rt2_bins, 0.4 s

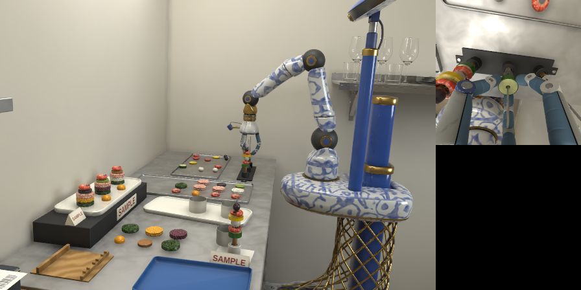R 394 -82 107, -1 0 -100, -38 -93 0, 29, tips 0 -22 147, 19 12 146, -20 12 146. Base. Camera 233 1734 498, 16 -97 -20, -98 -17 4

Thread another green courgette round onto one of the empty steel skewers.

0 127 127 112 128 128 128 198 128 122 130 135 133 130 122 132 130 128 128 128
